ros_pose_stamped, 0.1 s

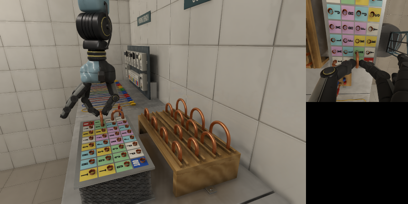R 524 -14 155, -5 0 -100, -100 0 5, 6, tips 0 -15 176, 30 116 164, 0 15 178, -30 116 164. Camera 511 -628 382, 31 89 -32, 94 -33 -2
pose: {position: {x: 0.5236, y: -0.0143, z: 0.1550}, orientation: {x: 0.706, y: -0.708, z: -0.015, w: 0.017}}
gripper: {position: 0.0062}
thumb: {thumb_x: 0.0000, thumb_y: -0.0149, thumb_z: 0.1759}
index: {index_x: 0.0303, index_y: 0.1157, index_z: 0.1640}
middle: {middle_x: 0.0000, middle_y: 0.0146, middle_z: 0.1783}
ring: {ring_x: -0.0303, ring_y: 0.1157, ring_z: 0.1640}

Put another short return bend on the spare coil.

pose: {position: {x: 0.5243, y: -0.0156, z: 0.1478}, orientation: {x: 0.705, y: -0.708, z: -0.015, w: 0.016}}
gripper: {position: 0.0000}
thumb: {thumb_x: 0.0000, thumb_y: -0.0125, thumb_z: 0.1752}
index: {index_x: 0.0303, index_y: 0.1154, index_z: 0.1642}
middle: {middle_x: 0.0000, middle_y: 0.0100, middle_z: 0.1763}
ring: {ring_x: -0.0303, ring_y: 0.1154, ring_z: 0.1642}
